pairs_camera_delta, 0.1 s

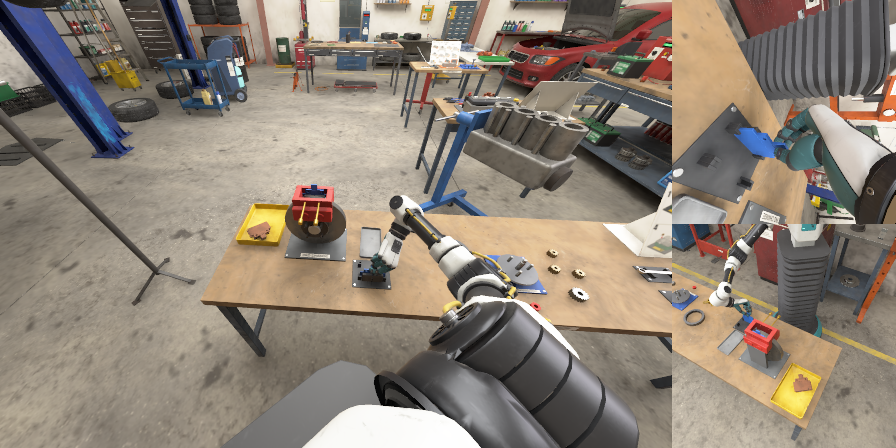R 134 153 782, -58 54 61, -6 72 -69, 0, tips 15 39 124, 23 54 126, 6 54 125, -9 39 61, -21 39 55. Base. Head -35 44. Camera 748, 0 -71 -71

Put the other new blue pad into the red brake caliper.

position x=+0 y=-7 z=-6 rotation rx=+0.1 ry=+0.0 rz=+0.0 grip=-1 thumb thumb_x=+2 thumb_y=+13 thumb_z=-5 index index_x=-2 index_y=-7 index_z=-3 middle middle_x=+0 middle_y=-7 middle_z=-3 ring ring_x=+0 ring_y=+1 ring_z=-3 little little_x=+0 little_y=+1 little_z=-2 | base forward=+0 left=+0 turn_left=+0.0
